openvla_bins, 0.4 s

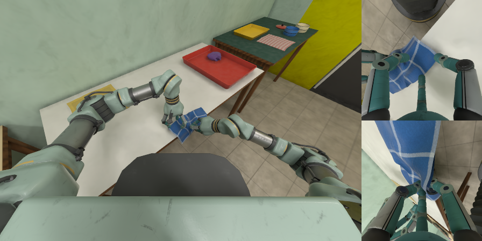R 70 29 668, -58 3 82, -26 94 -22, 0, tips 0 -4 149, 11 7 148, -6 5 148. L -25 14 634, 7 67 74, -92 33 -20, 59, tips 0 38 147, 32 -19 147, -33 -19 146. Base. Head 0 54. Camera 588, 0 -58 -82

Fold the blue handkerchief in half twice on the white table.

128 128 128 128 128 128 0 128 128 128 128 128 128 128 128 128 125 140 128 123 104 97 108 128 128 128 128 128 128 128 128 128 128 128 128 128 128
